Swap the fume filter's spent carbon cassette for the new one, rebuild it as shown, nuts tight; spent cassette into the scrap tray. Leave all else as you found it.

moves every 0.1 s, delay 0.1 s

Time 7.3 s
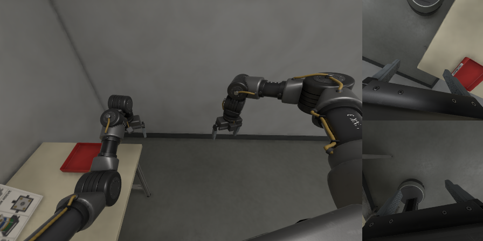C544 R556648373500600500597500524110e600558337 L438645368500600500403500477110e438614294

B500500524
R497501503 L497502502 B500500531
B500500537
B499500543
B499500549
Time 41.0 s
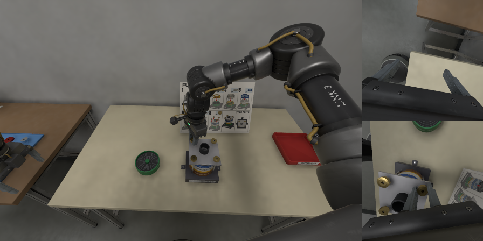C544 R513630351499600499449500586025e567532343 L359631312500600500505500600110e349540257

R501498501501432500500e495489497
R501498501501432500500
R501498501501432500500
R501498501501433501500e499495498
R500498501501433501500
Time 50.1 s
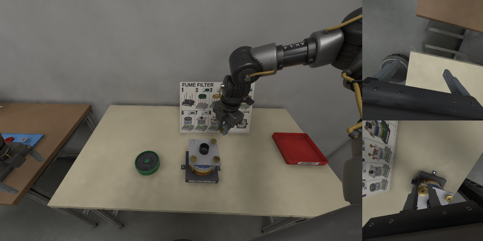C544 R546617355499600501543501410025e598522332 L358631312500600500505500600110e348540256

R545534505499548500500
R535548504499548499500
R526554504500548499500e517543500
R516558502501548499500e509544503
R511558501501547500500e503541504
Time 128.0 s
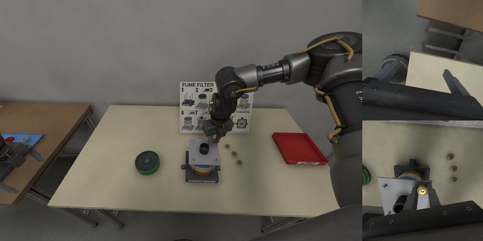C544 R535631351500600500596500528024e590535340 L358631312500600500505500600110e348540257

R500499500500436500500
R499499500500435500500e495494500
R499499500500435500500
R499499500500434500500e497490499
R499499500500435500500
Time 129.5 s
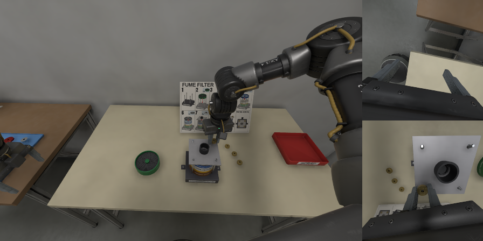C544 R535630350500600500404500471024e586529339 L358630312500600500505500600110e348540256

R500498500500434501500
R500498500500435500500
R500498500500435500500e500501500
R500497500500434500500
R500497500500434500500
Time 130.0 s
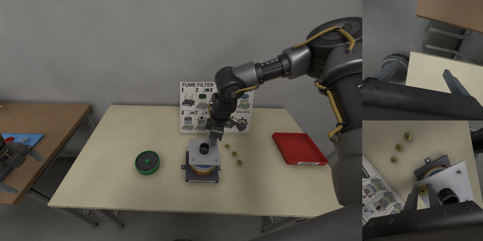C544 R536630351500600500483500401024e587529339 L359631312500600500505500600110e349540257

R500497500500435500500
R500497500500435500500e501502500
R500497500500435500500
R500497500500438500500
R500497500500459500500
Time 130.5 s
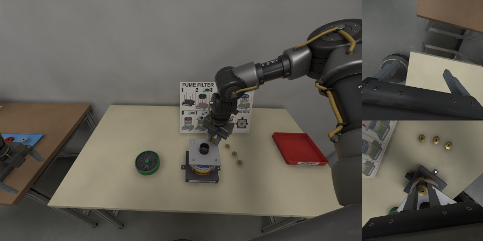C544 R535630350500600500580500440024e587530339 L359631312500600500505500600110e348540256

R500497500500482500500
hold
hold
R500497500500500500510
R500497500500500500509
hold
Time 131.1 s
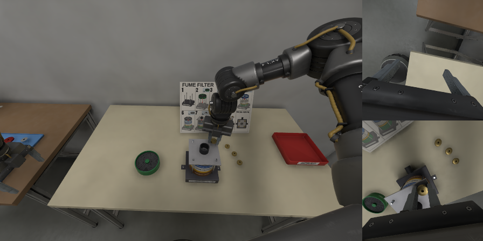C544 R535630350500600500596500473024e587529339 L358631312500600500505500600110e348540256

hold
R500500499500504500500
R500501500500525500500
R501501500500548500500e503503500
R501501500500563500500
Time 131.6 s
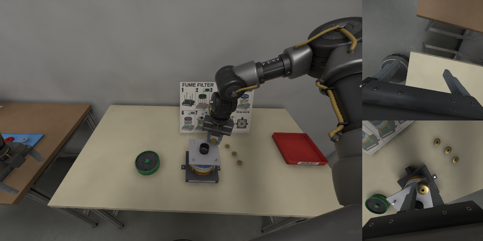C544 R535630351500600500593500463033e587529339 L359631312500600500505500600110e349540257

R501500500500566500500
R500500500500567500500
R500500500500567500500e503506501
R500500500500566500500
R500501500500566500500
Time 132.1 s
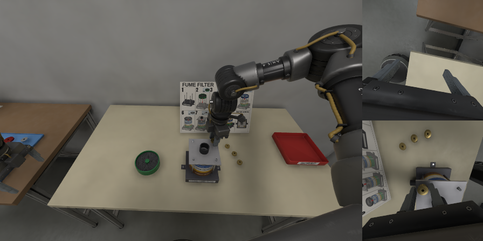C544 R535630351500600500510500400033e589532339 L359630312500600500505500600110e349540257

R500501499500566500500e503506501
R500500499500566500500
R500500499500566500500
R500500500500566500500
R501500500500566500500e502505500
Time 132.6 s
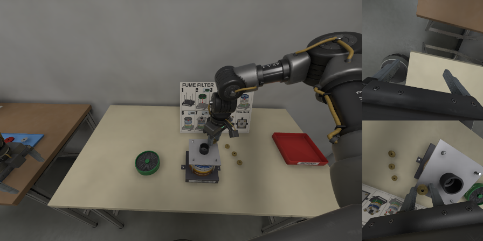C544 R535630351500600500415500447033e590536340 L359631312500600500505500600110e349540257

R501500500500566500500
R500500500500567500500e501502500
R500500500500567500500e497497500
R500500500500566500500e497496500
R500500500500565500500
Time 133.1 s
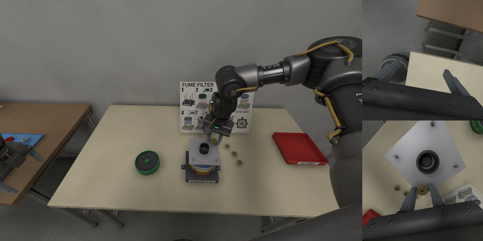C544 R536630351500600500415500553033e590537340 L359630312500600500505500600110e348540257

R500500499500566500500e501503500
R500501500500566500500
R500500500500566500500e497496500
R500500500500566500500
R500499500500566500500e499499500
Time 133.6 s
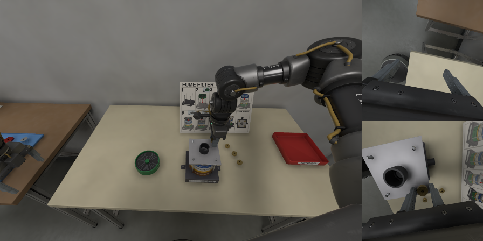C544 R535630351500600500510500599033e590538340 L358630312500600500505500600110e348540257

R500501499500562500480
R500500500500541500500
R501500500500518500500
hold
hold
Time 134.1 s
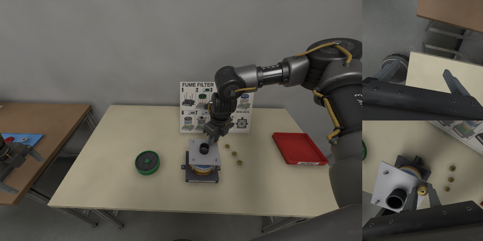C544 R535630351500600500579500561025e590538340 L359631312500600500505500600110e349540257

hold
R500500500500496500500
R500500500500475500500e499496500
R500499500500452500500
R500499500500437500500e498492499
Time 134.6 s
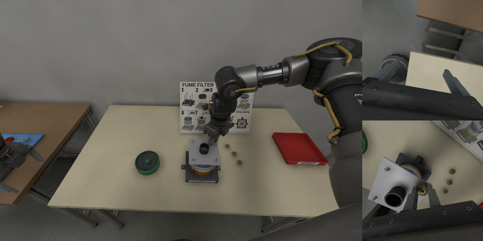C544 R535631351500600500566500575024e590538340 L359631312500600500505500600110e348540257

R500499500500434500500
R500499500500434500500e498492499
R500499500500433500500
R500499500500433500500
R500499500500433500500e497491499
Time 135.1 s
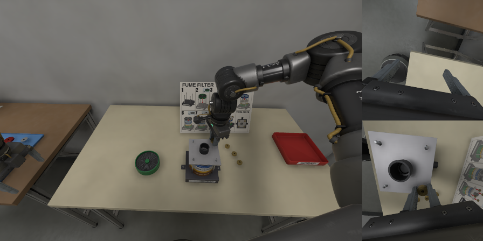C544 R535630351500600500462500592024e589535340 L359631312500600500505500600110e348540257

R500499500500433500500
R500499500500433500500
R500499501500434500500e497492499
R500498501500434500500
R500498501500434500500
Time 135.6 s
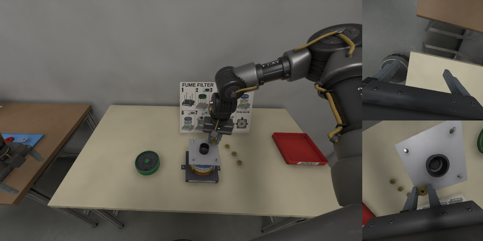C544 R535630351500600500400500506024e588532339 L358631312500600500505500600110e348540257

R500498501500433500500
R500498501500433500500e496490498
R500498501501433500500e500497499
R500498501500433500500
R500498500500434500500
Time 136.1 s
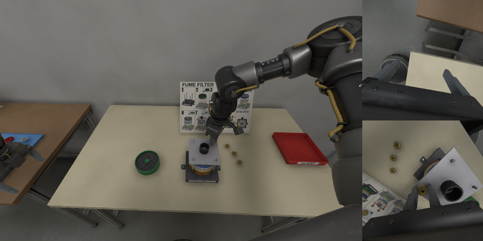C544 R536630351500600500451500413024e587529339 L359630312500600500505500600110e349540257

R500498500500433500500
R499498500500433501500e502499499
R499497500500433500500e503502500
R500497500500434500500
R500497500500433500500
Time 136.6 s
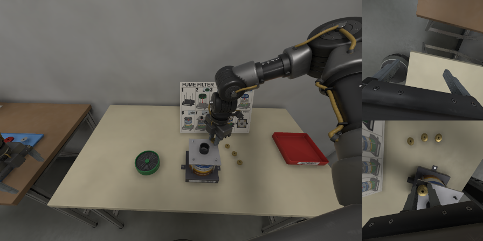C544 R536630350500600500557500418024e587529339 L358630312500600500505500600110e348540256

R500497500500437500500
R500497500500459500500
R500497500500481500500
R500497500500496500500
hold
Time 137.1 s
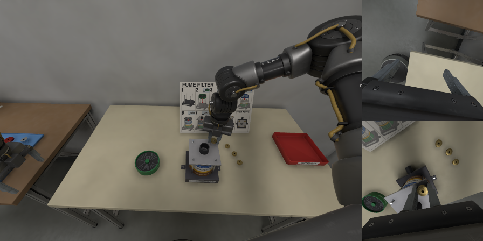C544 R535630350500600500597500475024e586528339 L358630312500600500505500600110e348540256

hold
R500497500500500500510
R500497500500500500509
hold
hold
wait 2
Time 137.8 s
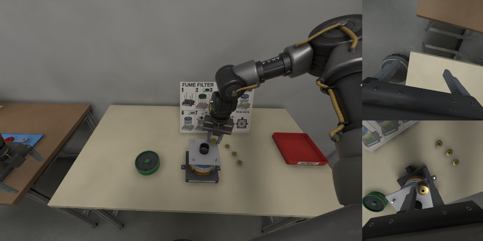C544 R535629351500600500597500475033e587528339 L359631312500600500505500600110e349540257

R500501499500514500500e499499500
R500501500500538500500
R500500500500557500500
R501500500500565500500
R501500500500566500500e504507501
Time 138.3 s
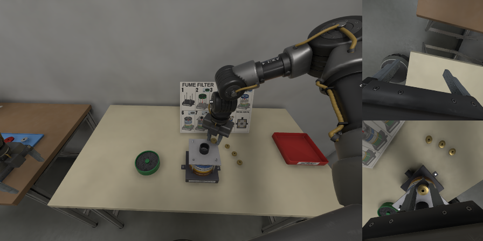C544 R536629351500600500579500438033e587529339 L359631312500600500505500600110e349540257

R501501500500567500500
R500500500500567500500e503506501
R500500500500567500500
R500500500500566500500e503504500
R500501499500566500500
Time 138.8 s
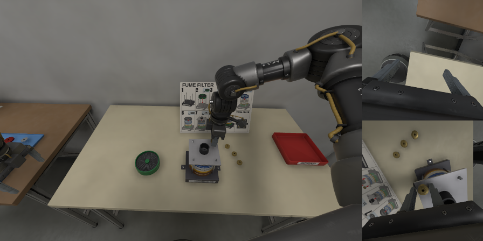C544 R536630351500600500479500402033e589533339 L359631312500600500505500600110e349540257

R499500500500566500500
R500500500500566500500
R501500500500567500500e503504500
R501500499500567500500
R500500500500566500500
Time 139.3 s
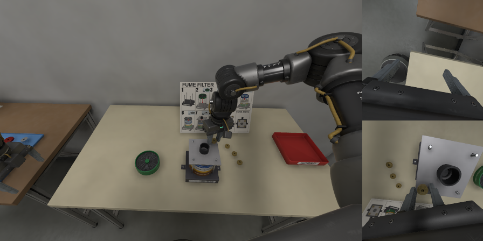C544 R536630351500600500403500477033e590536339 L359630312500600500505500600110e349540257

R500500500500566500500
R500500500500566500500e498499500
R500500500500566500500e495494500
R500500500500566500500
R500500499500567500500e499504501
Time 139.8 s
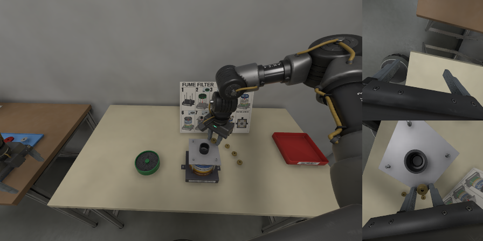C544 R536630351500600500436500577033e590536339 L358630312500600500505500600110e348540256

R500501499499566500500
R500500500500566500500e498497500
R501501500500567500500e498494499
R500499500500567500500
R500500499499553500480
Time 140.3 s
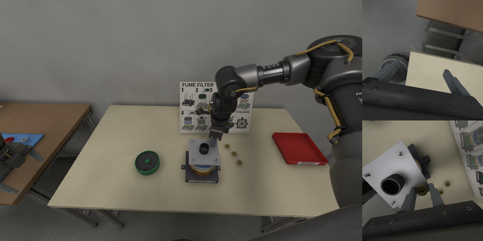C544 R536630351500600501542500591033e590536339 L358630312500600500505500600110e348540256

R500500500500529500500
hold
hold
R500500500500486500500
R500500500500463500500e498495500
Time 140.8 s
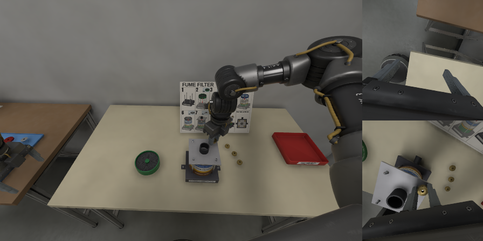C544 R535630351500600500579500561025e590537340 L359630312500600500505500600110e348540257

R500500500500443500500
R500500500500435500500e497491499
R500499500500433500500
R500499500500434500500
R500499500500433500500e498491499
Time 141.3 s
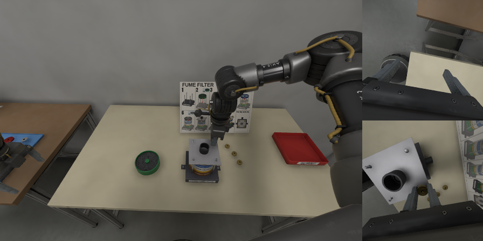C544 R535630351500600500506500600025e589534340 L359630312500600500505500600110e349540257

R500499501500433500500
R500499501500433500500
R500499501500433500500e497493499
R500499501500434500500
R500499501500433500500
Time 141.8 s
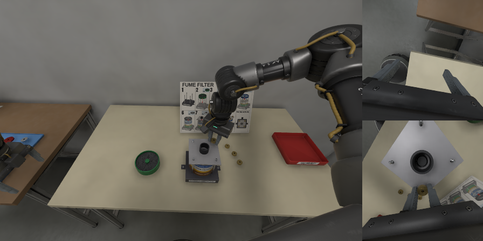C544 R535630351500600500412500548025e588532339 L359630312500600500505500600110e349540257

R500499501500434500500e497491499
R500499501500434500500
R500498501500433500500
R500498501500433500500e502502500
R500498501500433500500
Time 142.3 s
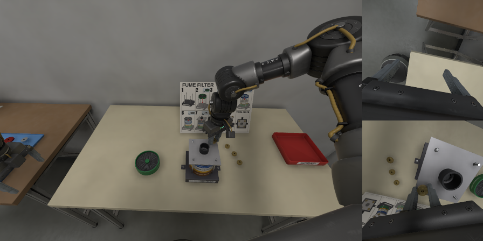C544 R536630351500600500418500442025e586528339 L359631312500600500505500600110e349540257

R500498501500434501500
R500498501500433501500
R500498501500434501500e502500499
R500498500500433500500
R500498500500433500500
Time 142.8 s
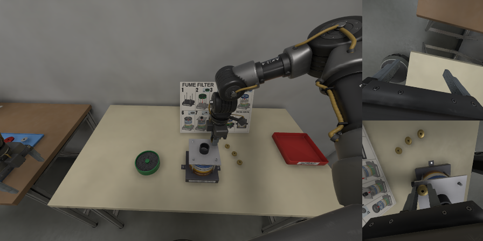C544 R536630351500600500516500401025e587529339 L359630312500600500505500600110e349540257

R500498500500433500500
R500497500500433500500
R500497500500447500500
R500497500500471500500
hold
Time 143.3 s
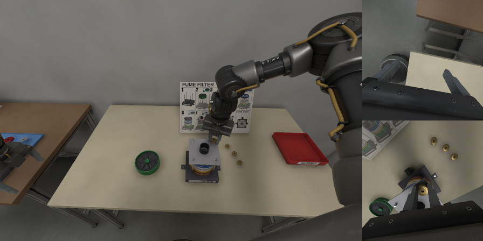C544 R536629350500600500594500467025e586527338 L359630312500600500505500600110e349540256

hold
hold
R500497500500500500510
R500497500500500500509
hold
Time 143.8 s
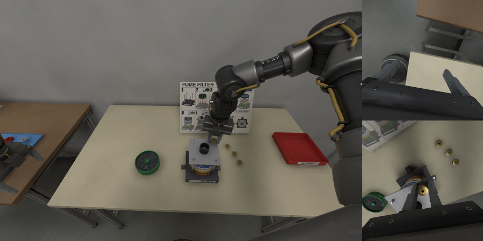C544 R535629351500600500597500475034e586527338 L359630312500600500505500600110e349540256

hold
R501501500500513500500
R501501500500537500500e503501500
R500501500500557500500
R500500500500565500500
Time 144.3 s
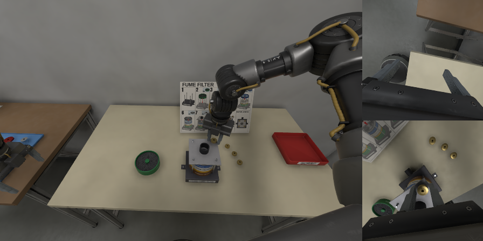C544 R536629351500600500585500447034e586527338 L359630312500600500505500600110e349540256

R500500500500566500500
R500500500500567500500e504506501
R500501499500567500500
R500501499500566500500
R501501499500566500500e502507501
